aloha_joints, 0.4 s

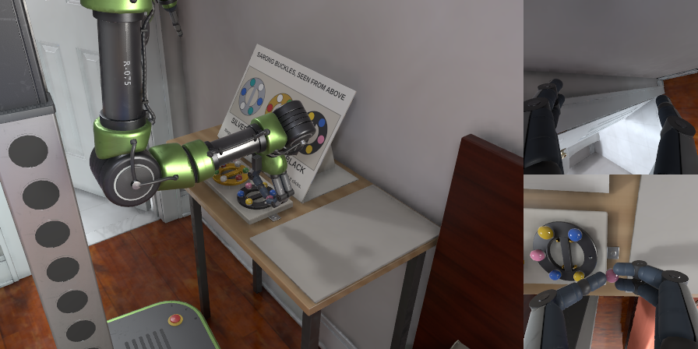R joints -3 -15 111 39 -101 85, 349 -137 56, 0 -1 -100, 25 -97 1, 9, tips 0 -14 129, 12 12 130, -12 12 131. L joints 57 28 89 9 -107 12, 452 762 259, 41 63 -66, -16 -66 -73, 126, tips 0 75 145, 12 -74 147, -12 -74 147. Torso joints 694. Base. Camera -102 -991 749, 38 75 -54, 89 -45 -1
[0.996, 0.485, 1.546, 0.158, -1.862, 0.215, 1.00, 0.000, 0.075, 0.145, 0.012, -0.074, 0.147, -0.012, -0.074, 0.147, -0.060, -0.258, 1.929, 0.688, -1.771, 1.484, 0.07, 0.000, -0.014, 0.129, 0.012, 0.012, 0.130, -0.012, 0.012, 0.131, 0.694, 0.000, 0.000, 0.000]

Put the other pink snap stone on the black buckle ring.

[0.997, 0.484, 1.548, 0.159, -1.863, 0.215, 1.00, 0.000, 0.075, 0.145, 0.012, -0.074, 0.147, -0.012, -0.074, 0.147, -0.160, -0.216, 1.868, 0.699, -1.721, 1.519, 0.05, 0.000, -0.012, 0.129, 0.012, 0.011, 0.130, -0.012, 0.010, 0.131, 0.694, 0.000, 0.000, 0.000]
